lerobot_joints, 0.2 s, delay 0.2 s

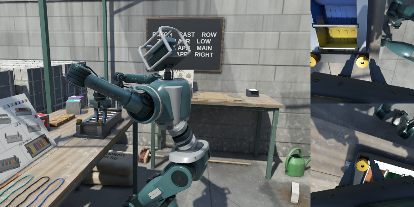R joints 98 38 -87 100 -83 97 -166, 459 -150 99, 0 0 -100, -75 67 0, 37. L joints 131 45 -121 125 -66 75 165, 352 169 99, 0 -1 -100, -99 -11 0, 37. Torso joints 257. Base. Camera -505 1159 475, 45 -87 -21, -88 -47 2
{"right_j1.pos": 97.7, "right_j2.pos": 37.9, "right_j3.pos": -86.6, "right_j4.pos": 100.0, "right_j5.pos": -82.8, "right_j6.pos": 97.1, "right_j7.pos": -165.6, "right_grip.pos": 34, "left_j1.pos": 131.0, "left_j2.pos": 45.2, "left_j3.pos": -120.7, "left_j4.pos": 125.1, "left_j5.pos": -66.3, "left_j6.pos": 74.9, "left_j7.pos": 165.3, "left_grip.pos": 34, "t1.pos": 257.3, "forward.pos": 0.0, "left.pos": 0.0, "turn_left.pos": 0.0}

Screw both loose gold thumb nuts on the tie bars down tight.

{"right_j1.pos": 97.7, "right_j2.pos": 37.8, "right_j3.pos": -86.6, "right_j4.pos": 99.7, "right_j5.pos": -82.6, "right_j6.pos": 97.1, "right_j7.pos": -162.7, "right_grip.pos": 22, "left_j1.pos": 130.5, "left_j2.pos": 45.2, "left_j3.pos": -120.2, "left_j4.pos": 125.1, "left_j5.pos": -66.5, "left_j6.pos": 75.2, "left_j7.pos": 162.4, "left_grip.pos": 22, "t1.pos": 257.3, "forward.pos": 0.0, "left.pos": 0.0, "turn_left.pos": 0.0}
